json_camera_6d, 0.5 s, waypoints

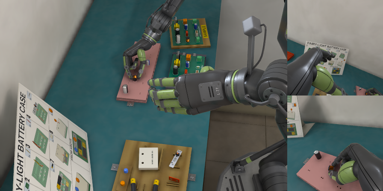R -33 -72 1478, 3 100 1, -100 3 4, 3, tips 16 33 124, 16 58 126, 6 44 71, -10 40 62, -21 39 56. L 73 -36 820, -24 -17 96, 94 -28 19, 96, tips 15 12 123, 21 -106 124, 4 -106 125, -13 -107 122, -28 -104 102. Base. Camera 1022, -5 -70 -71
{"right": {"position": [-0.033, -0.072, 1.478], "rotation": [-0.037, 0.010, -0.999, -0.999, 0.033, 0.038], "gripper": 0.003, "thumb": [0.016, 0.033, 0.124], "index": [0.016, 0.058, 0.126], "middle": [0.006, 0.044, 0.071], "ring": [-0.010, 0.040, 0.062], "little": [-0.021, 0.039, 0.056]}, "left": {"position": [0.073, -0.036, 0.820], "rotation": [-0.232, -0.947, -0.224, 0.941, -0.277, 0.193], "gripper": 0.096, "thumb": [0.015, 0.012, 0.123], "index": [0.021, -0.106, 0.124], "middle": [0.004, -0.106, 0.125], "ring": [-0.013, -0.107, 0.122], "little": [-0.028, -0.104, 0.102]}, "base": [0.000, 0.000, 0.000]}

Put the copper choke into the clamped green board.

{"right": {"position": [-0.019, -0.094, 1.447], "rotation": [-0.076, 0.150, -0.986, -0.997, 0.002, 0.077], "gripper": 0.000, "thumb": [0.016, 0.038, 0.123], "index": [0.017, 0.053, 0.125], "middle": [0.006, 0.044, 0.067], "ring": [-0.011, 0.042, 0.060], "little": [-0.021, 0.040, 0.054]}, "left": {"position": [0.073, -0.035, 0.820], "rotation": [-0.231, -0.947, -0.223, 0.942, -0.276, 0.193], "gripper": 0.096, "thumb": [0.015, 0.012, 0.123], "index": [0.021, -0.106, 0.124], "middle": [0.004, -0.106, 0.125], "ring": [-0.013, -0.107, 0.122], "little": [-0.028, -0.104, 0.102]}, "base": [0.001, 0.000, 0.000]}
